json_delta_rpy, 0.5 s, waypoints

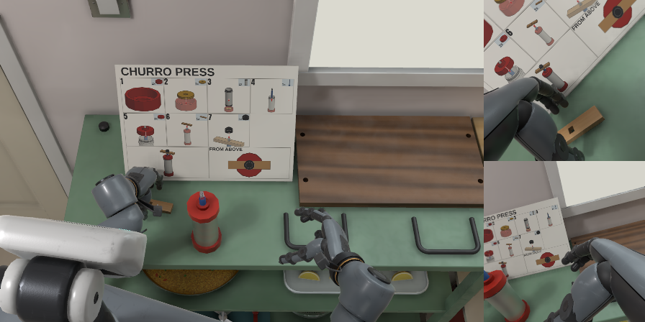R 444 -147 202, 6 76 -65, 100 -9 -1, 88, tips 17 -5 123, 28 99 125, 6 99 125, -13 40 66. L 514 219 34, 0 1 -100, -100 -9 0, 69, tips 17 -4 124, 27 -90 125, 6 -90 125, -13 -40 67. Base. Camera -59 -193 1223, 52 17 -84, 31 -95 0

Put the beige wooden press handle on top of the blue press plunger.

{"right": {"position": {"x": -0.2, "y": 0.1, "z": 0.1}, "thumb": {"thumb_x": -0.3, "thumb_y": -0.2, "thumb_z": -0.3}, "middle": {"middle_x": 0.0, "middle_y": -0.3, "middle_z": 0.4}, "ring": {"ring_x": -0.3, "ring_y": 0.2, "ring_z": -0.8}}, "left": {"position": {"x": -0.5, "y": -0.6, "z": -15.8}, "grip": 0.51, "thumb": {"thumb_x": 0.0, "thumb_y": -8.9, "thumb_z": 0.0}, "index": {"index_x": -0.8, "index_y": 10.7, "index_z": 0.0}, "middle": {"middle_x": 0.0, "middle_y": 10.9, "middle_z": 0.1}, "ring": {"ring_x": 0.0, "ring_y": 0.0, "ring_z": -0.1}}}
